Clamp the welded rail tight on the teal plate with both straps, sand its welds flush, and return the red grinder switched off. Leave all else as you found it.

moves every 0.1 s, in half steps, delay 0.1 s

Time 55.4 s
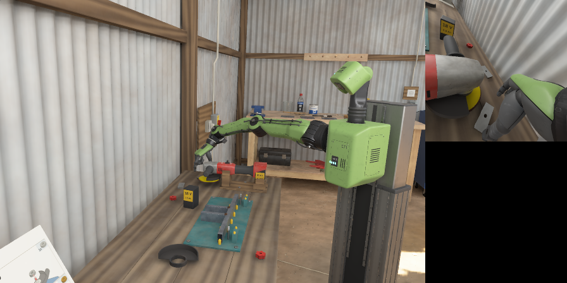C512 R493633705502600496410500456054t515499625i515594625m506543574r490540566e564567674

R502536500504502502500
R502542500506502502500
R502536498506502504500
R502532498506502504500
R502528498
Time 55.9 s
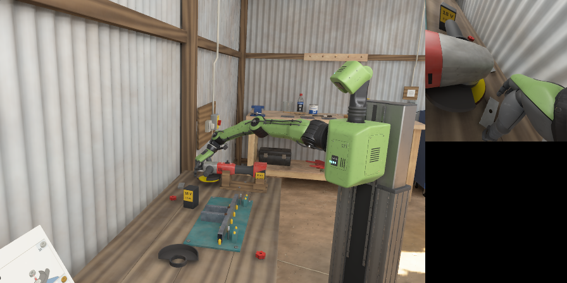C512 R494643705499600501409500458054t515499625i515594625m506543574r490540566e567568676

R500518500
R498506500502500500500
hold
hold
hold
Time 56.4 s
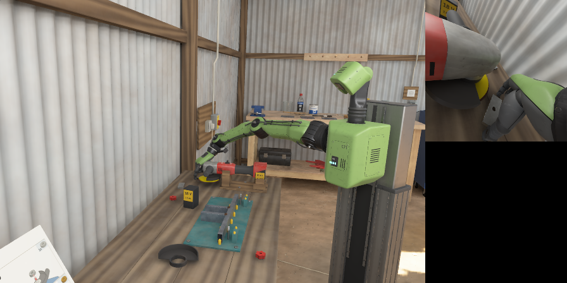C512 R494645705499600502409500458054t515499625i515594625m506543574r490540566e567569676

Rt500507500i500491500
Rt500511500i500488500
Ri500488500
Rt500510500i500495500
Rt500502500i500496500
Rt501509500i501488500m500500497r500500498
Rt501516499i501481499r500500497
Rt501518499i501480498m500500497
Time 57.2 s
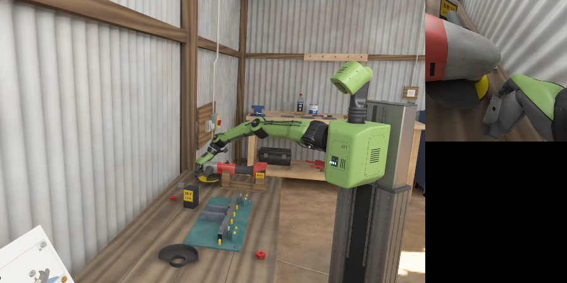C512 R494645705499600502409500458043t515507625i515586625m506543573r490540565e567569676

Rt501519499i502479498m500500497r500500497
R502500500500500500500m500500497r500500497
Rm500500497
Rm500500497r500501497
hold
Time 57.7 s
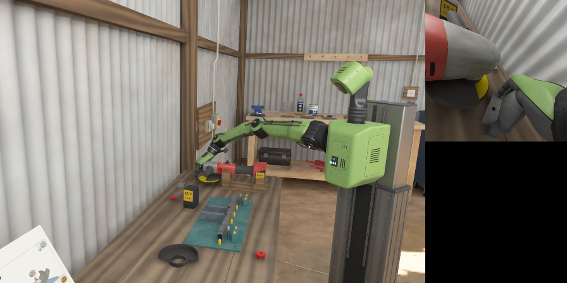C512 R494645705499600502409500458042t515507625i516584625m506543568r490540560e567569676

R500498500i501480498m500500497r500501497
R500490500e500488500
R500476500t501520498m500500497r500501498e500472500
R500460498e500462500
R502450498e498456498
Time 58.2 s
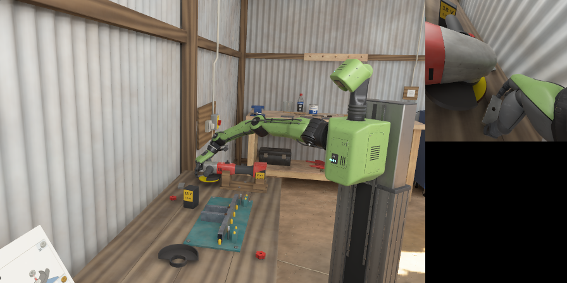C512 R494642705499600502409500458042t515507625i515584625m506543564r490542557e567567676

R502440498m500501499r500501499e496452498
R500444498e498452498
R502452498e500454500
R502454498e500456500
R502454498e500456500
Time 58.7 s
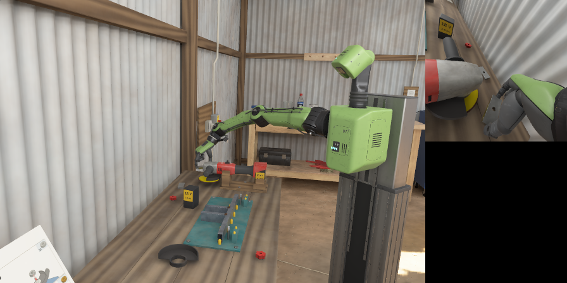C512 R494628705499600502410500457042t515507624i515584625m506544563r490543555e566554675

R502452498e500456500
R502450498e500456500
R502452498e500456500
R502452498e500456500
R502452498e500456500
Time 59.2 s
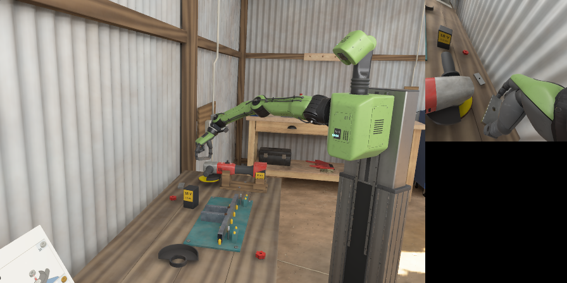C512 R494614705499600502410500457042t515507624i515584625m506544563r490543555e567539675

R502454498e500456500
R502460498e502456500
R502470498e502464502
R502482498e502480502
R500492500
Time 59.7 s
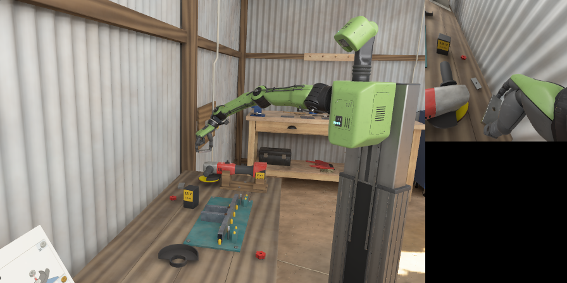C512 R494606705499600502409500458042t515507624i515584625m506544563r490543555e567530676

hold
hold
hold
hold
R484504478498502502500
R467510453496504506500
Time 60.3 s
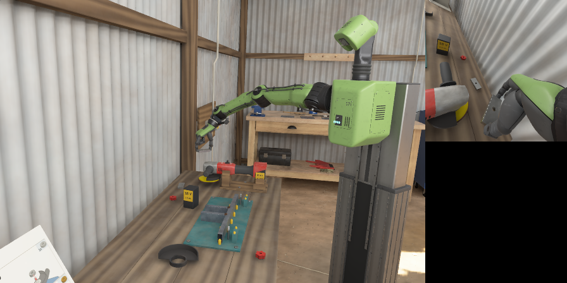C512 R494605705499600502409500458042t515507624i515584625m506544563r490543555e567529676

R451512431496506508500
R447510419496506508500
R449508409494508510500
R454508405494508512500
R462510403496510512500
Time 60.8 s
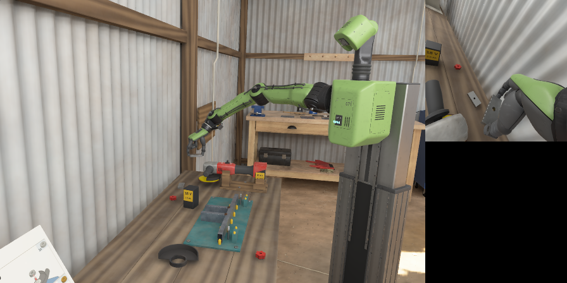C512 R482609686492600498408492463042t515507624i515584625m506544563r490543555e564527674

R470510401496512512500
R480510398496512514500
R492510394498514516500
R508512394498516516500
R524510398498516514500
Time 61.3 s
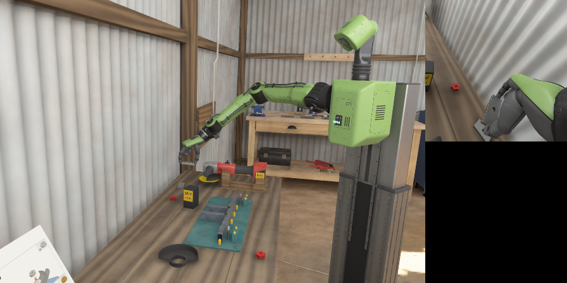C512 R474612659480598497406480473043t515507624i515584625m506544563r490543555e564525673

R544512405500518512500
R559512413500518510500
R573512421500520506500
R581512431500520504500
R587512439500518500500
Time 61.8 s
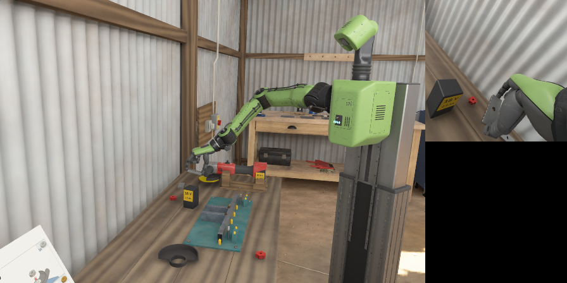C512 R486615635470596500405471490043t515507624i515584625m506544563r490543555e570533677

R591510445500518498500
R593512450500520494500
R595516454498520490500
R595520458498518484500
R593524460498518480500
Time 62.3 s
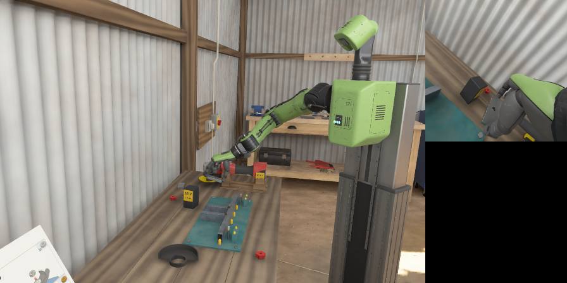C512 R511618621475597505404474507043t515507624i515584625m506544563r490543555e585559678

R589530461498518476500
R583532463498516474500
R569528467498512476500
R548520473498508482500
R526510484498504490500
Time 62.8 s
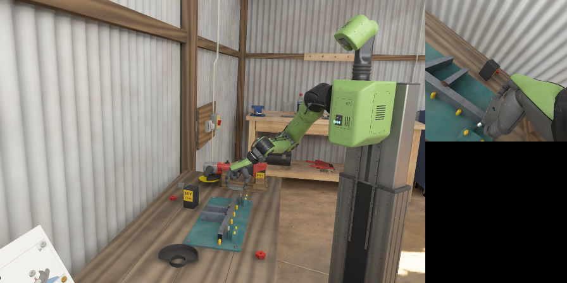C512 R533626611496600506403495522043t515507624i515584625m506544563r490543555e602584665

hold
hold
hold
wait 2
R502504500498500500500
R502508502496500502500
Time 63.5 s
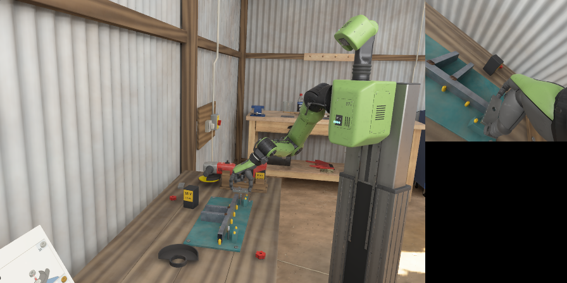C512 R537627609500600505403499524043t515507624i515584625m506544563r490543555e605588661

R502510504
R502510504498498502500
R502510500498498500500
R502510500498500500500
R500510500498500500500
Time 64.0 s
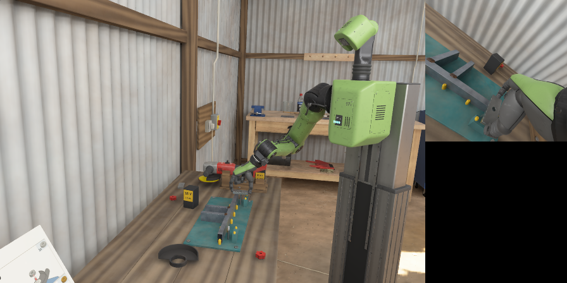C512 R537630610499600502403499523042t515507624i515584625m506544563r490543555e606586663

R500512500498500500500t500520499m500501500
R500512500
R500510500498500500500
R502510500
R502512500498498500500
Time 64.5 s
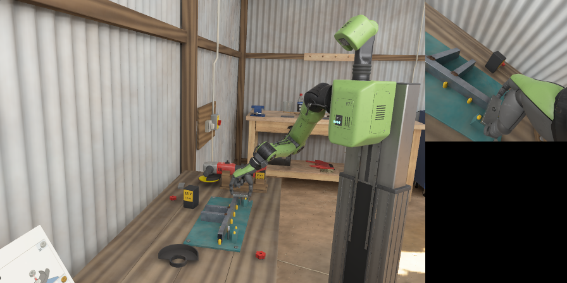C512 R537633610500600500403500523043t515507625i515584625m506545563r490543555e607586664

R502510500
R500504500
R500498500
hold
hold
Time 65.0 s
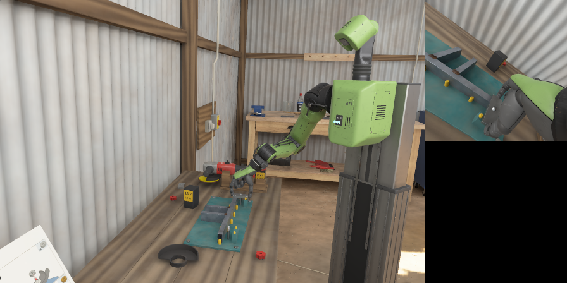C512 R537634610500600499402500522043t514507625i515584625m506545563r490543555e608586664

hold
R500500500
hold
Rt501513499i501487499
Rt500503500i500497500
Rt500499500i500501500
Rt500498500i500502500
Rt500497500i500503500
Rt500495500i500507500m500500501r500500501
Rt500494500i500508500m500499505r500499505
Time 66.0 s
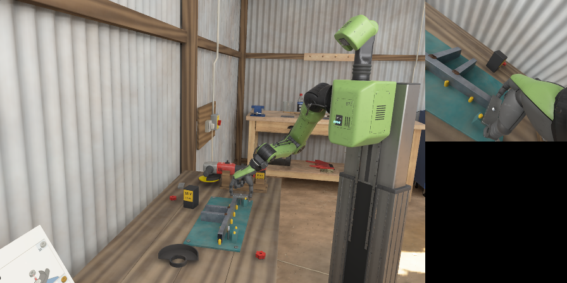C512 R537634610500600500402500522048t514504624i515587625m506545563r490543555e608586664

Rt500497500m500500506
Rt501499500i500502500m500500506r500499505
Rm500500506r500499505
R500492500m500499505r500499505
R500464500506502502500r500499504
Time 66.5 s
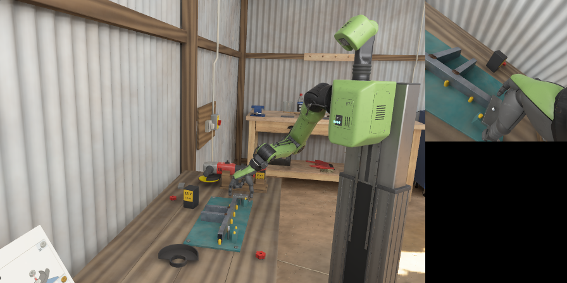C512 R537634610500600500402500522055t515499625i515594625m506544571r490541563e608586664

R492446504510508504500
R462452515508520506500m500500501
R436468527504530510500
R423482537502534512500
R421488541500534512500
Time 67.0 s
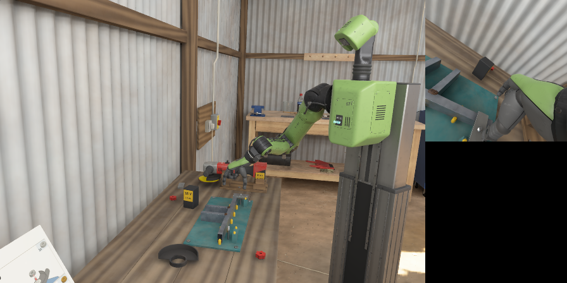C512 R528624614494600505408493538055t515499625i515594625m506544574r490541566e599586663

R423490543498536512500
R425492545498536512500
R425494547498536510500
R425496551498534510500
R427496553496534512500
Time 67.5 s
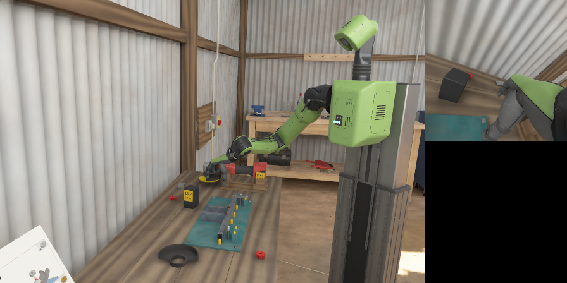C512 R507622625487599506426486566055t515499625i515594625m506544574r490541566e587585659

R429496555494534512500
R431496557494536510500
R433496559494536510500
R439496561494534510500
R443496563494534510500
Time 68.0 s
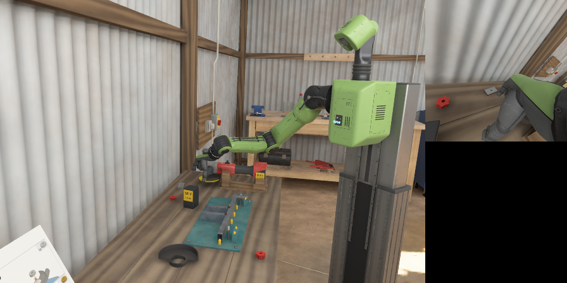C512 R488622640480598506453485587055t515499625i515594625m506544574r490541566e576583653

R447494565494534510500
R449494565492534510500
R453494567492534510500
R457494567490534510500
R461492567490532512500
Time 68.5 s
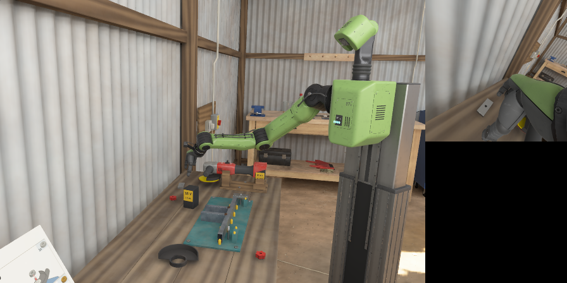C512 R473621657474596506483489598055t515499625i515594625m506544574r490541566e564578647

R465492561490530512500
R475494550492524508500
R485496534494516506500
R496496518
R500498504500502502500
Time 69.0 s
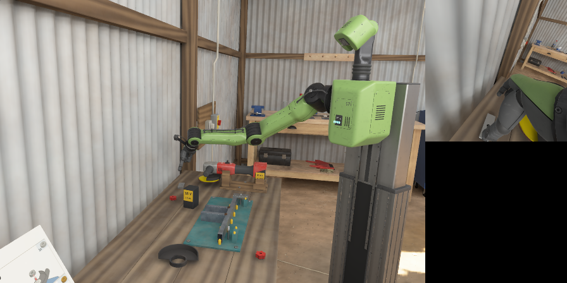C512 R466620670468595504506497600055t515499625i515594625m506544574r490541566e555571643

hold
R502500498
R502502500
R502512500e500512500
R500528500e500528500
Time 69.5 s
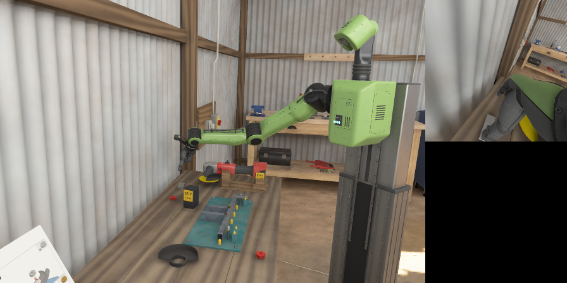C512 R466620671467594505506497600055t515499625i515594625m506544574r490541566e555571643

R500544500e500542498
R498550500e500546498
R500550500e500546498
R500540498e500544500
R500526498e498534502
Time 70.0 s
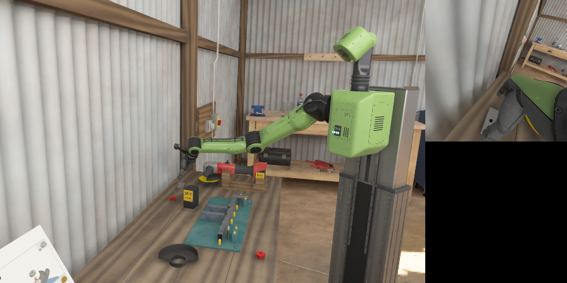C512 R466633671467594504506497600055t515499625i515594625m506544574r490541566e555584643

R500508500
hold
hold
hold
hold
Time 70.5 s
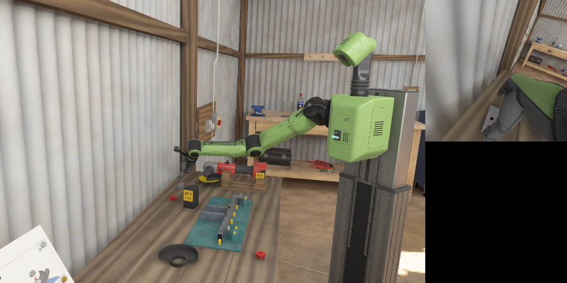C512 R466634671467594505506497600055t515499625i515594625m506544574r490541566e555586643

R502518500
R504534500498498502500
R506540502498498504500
R504536502
R502532500498498504500
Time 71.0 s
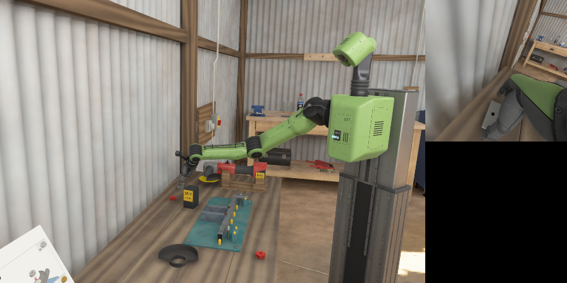C512 R467641671466594503505498600055t515499625i515594625m506544574r490541566e556587643

R500528500
R500516500498500502500
hold
R502502498
R502502500
hold
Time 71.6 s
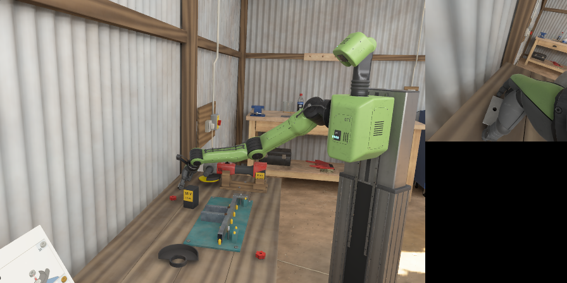C512 R466645671464593501504500600055t515500624i515594625m506544574r490541566e556589642

hold
Rt500508500i500492500
Rt500512500i500488500
Ri500488500
Rt499503500i500499500
Rt499506500i500494500m500500499r500500499
Rt500513500i501487500m500500497r500500497
Rt500518499i501481499
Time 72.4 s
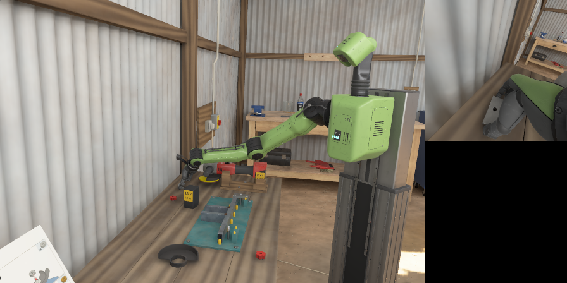C512 R466645671464593501504500600044t516506624i515586625m506544574r490541565e557589642

Rt500518499m500500497r500500497
R502488502502500498500t500520498i501481498m500500497r500500497
R500458500504502496500t500521498m500500497
R496434482506498494500m500500497r500500497
R499428450506490494500
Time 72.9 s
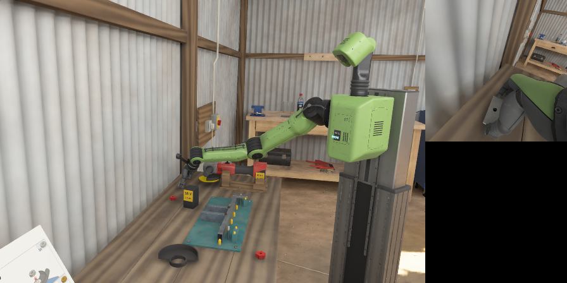C512 R467642671465594503505499600042t515508624i515585625m506544569r490541561e557588643

R503436424506480494500t501519498i502480498m500500497r500501497
R507444412504474496500
R510452406504472498500m500500497r500501498
R514454404502470498500
R516456404502470498500m500501498r500501499
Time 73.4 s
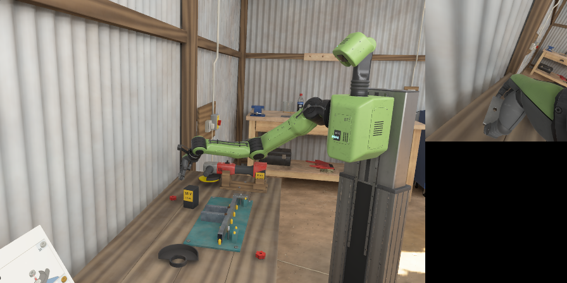C512 R468626652468595502487494599042t515508624i515585625m506544565r490542557e559590644

R520460404500470498500
R524466402500468498500
R526472400498466500500
R530480400496466500500
R534488401496466498500
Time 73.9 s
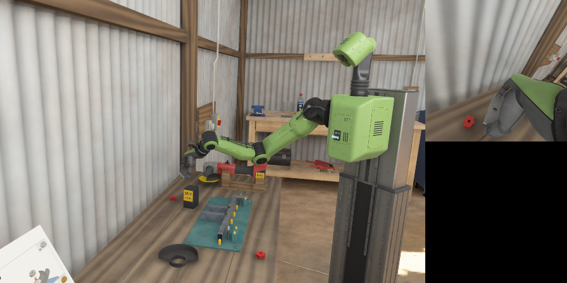C512 R474616626470595493459493591043t515508624i515585625m506545563r490543556e561595641

R538492403496466498500
R538496405494466498500
R533498417494470500500
R527500434496476500500
R519500456496484500500
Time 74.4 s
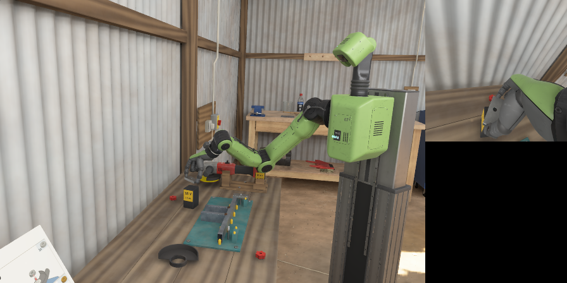C512 R484614602475595482433497575043t515508624i515585625m506545563r490543556e565602633

R508500478t502520498i501481498m500500499r500501499
hold
hold
hold
B498500504
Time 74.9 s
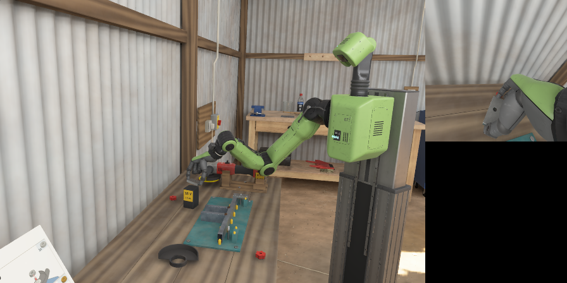C512 R486614596476595478428498570042t516508624i515585625m506545563r490544555e567604630

B494500515
B488500530
B481499545
R502496498 B476499557
B472498565
